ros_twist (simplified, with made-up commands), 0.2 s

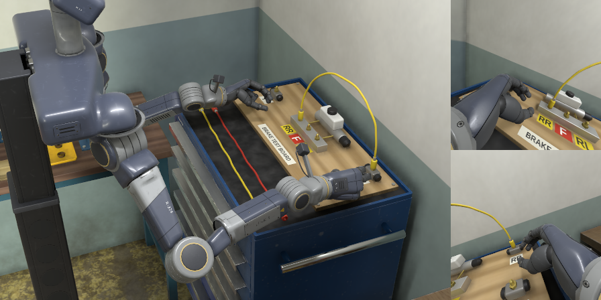R 666 -257 82, 56 66 -49, 82 -51 25, 22, tips 15 29 124, 24 65 125, 6 65 125, -10 41 66, -22 39 59. L 600 147 82, 73 -48 -49, -64 -71 -27, 21, tips 15 -28 125, 23 -65 125, 6 -65 125, -10 -40 66, -21 -39 59. Base. Camera -105 -1406 1124, 28 76 -58, 94 -35 -1

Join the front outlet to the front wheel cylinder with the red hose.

right_twist: {linear: {x: -0.129, y: -0.015, z: 0.014}, angular: {x: -0.53, y: 0.31, z: 0.17}}
right_gripper: {position: 0.022}
right_thumb: {thumb_x: 0.000, thumb_y: 0.000, thumb_z: 0.000}
right_index: {index_x: 0.000, index_y: 0.000, index_z: 0.000}
right_middle: {middle_x: 0.000, middle_y: 0.000, middle_z: 0.000}
right_ring: {ring_x: 0.000, ring_y: 0.000, ring_z: 0.000}
right_little: {little_x: 0.000, little_y: 0.000, little_z: 0.000}
left_twist: {linear: {x: -0.091, y: 0.085, z: 0.015}, angular: {x: 0.55, y: 0.34, z: -0.33}}
left_gripper: {position: 0.022}
left_thumb: {thumb_x: 0.000, thumb_y: 0.000, thumb_z: 0.000}
left_index: {index_x: 0.000, index_y: 0.000, index_z: 0.000}
left_middle: {middle_x: 0.000, middle_y: 0.000, middle_z: 0.000}
left_ring: {ring_x: 0.000, ring_y: 0.000, ring_z: 0.000}
left_little: {little_x: 0.000, little_y: 0.000, little_z: 0.000}
cmd_vel: {linear: {x: 0.000, y: 0.000}, angular: {z: 0.00}}
